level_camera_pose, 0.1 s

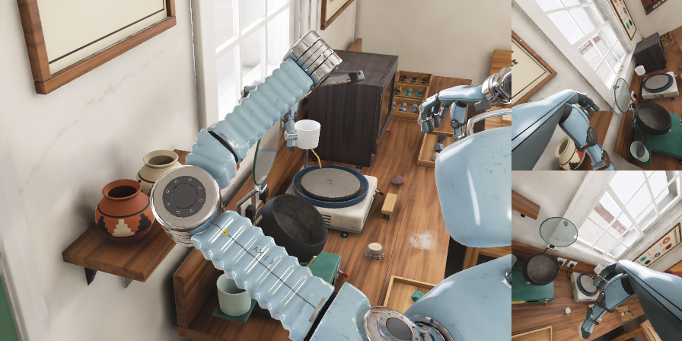R 409 549 1146, 3 100 1, -48 0 87, 86, tips 16 36 127, 25 138 127, 6 138 127, -11 139 122, -27 141 107. L 31 461 993, 0 100 0, 41 0 -91, 108, tips 16 -23 126, 25 -155 127, 6 -155 127, -11 -156 122, -28 -156 103. Camera 1091, 0 49 87, 100 1 0
R602637537503600501452500587086t500500500i500500500m500500500r500500500l500500500 L508615498500600500541500409108t500500500i500500500m500500500r500500500l500500500

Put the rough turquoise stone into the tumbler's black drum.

R603650539504600503449500586083t500504500l500501500
